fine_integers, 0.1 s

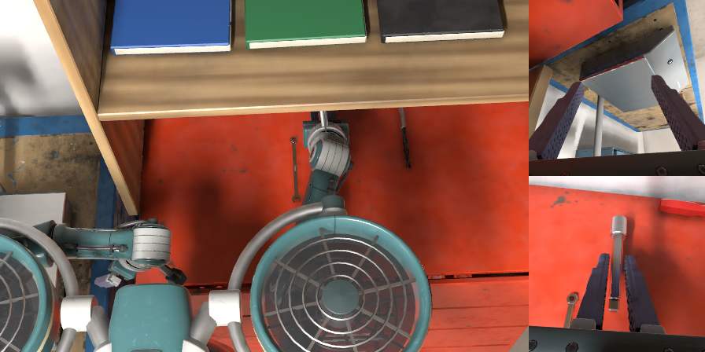R 631 -262 63, 81 0 -59, 0 -100 0, 17. L 331 128 71, 27 46 -85, -90 43 -5, 80. Camera -237 -190 1409, 48 3 -88, -3 -100 -5
63110,-26220,6344,-27977,-38,-14238,1736,33101,12795,7061,-14123,22084,3419,8000

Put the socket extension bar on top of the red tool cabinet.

62030,-27258,6441,-27958,-34,-14297,0,33118,12789,7062,-14123,22083,3416,8000
